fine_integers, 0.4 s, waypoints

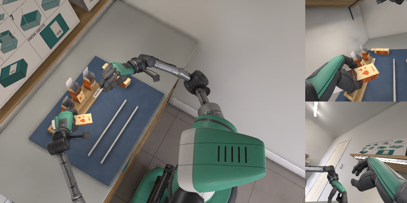R 532 -116 1251, 32 83 -45, 32 35 88, 14, tips 15 32 124, 24 61 125, 6 61 125, -10 40 66, -22 39 60. L 614 -5 1060, -7 -41 -91, -62 73 -28, 37, tips 15 -21 124, 23 -73 125, 6 -73 125, -11 -43 56, -22 -41 51. Base. Camera 273 420 2336, 6 -47 -88, -90 -41 16
53227,-11552,125133,6989,24934,15953,1359,1461,3234,12431,2410,6078,12508,646,6108,12534,-991,3988,6589,-2155,3869,5992,61415,-549,105976,9297,-27356,5489,3683,1482,-2148,12416,2308,-7320,12485,625,-7342,12484,-1057,-4270,5590,-2192,-4145,5085,0,0,0

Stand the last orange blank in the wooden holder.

53127,-11770,125250,7019,25002,15929,1347,1504,3237,12466,2413,6112,12607,649,6142,12556,-998,3991,6589,-2131,3862,5994,64467,-225,102967,6871,-32737,4646,2193,1543,-3864,12008,2230,-6446,12314,580,-6546,12280,-1032,-4269,5596,-2147,-4143,5082,-2,-2,0
